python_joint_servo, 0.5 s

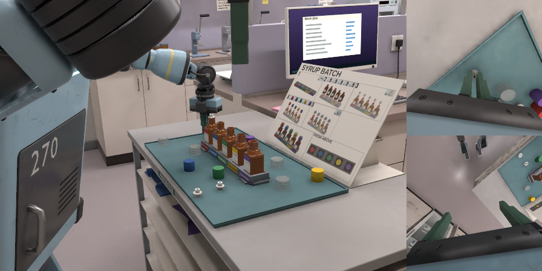R joints 126 18 -73 84 -69 115 -107, 425 -75 400, 0 0 -100, 0 100 0, 110. L joints 61 93 -69 72 -82 71 43, 300 725 34, 1 1 -100, 91 -42 0, 11. Torso joints 495. Base. Camera 425 -631 457, -10 95 -31, 100 9 -5
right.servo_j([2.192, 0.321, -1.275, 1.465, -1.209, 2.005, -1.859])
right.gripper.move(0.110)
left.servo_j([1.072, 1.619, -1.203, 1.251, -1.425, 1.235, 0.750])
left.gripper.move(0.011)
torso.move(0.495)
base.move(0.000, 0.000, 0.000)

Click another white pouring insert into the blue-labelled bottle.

right.servo_j([2.196, 0.320, -1.274, 1.464, -1.208, 2.007, -1.858])
left.servo_j([1.275, 1.684, -1.113, 1.350, -1.504, 1.511, 0.814])
left.gripper.move(0.000)
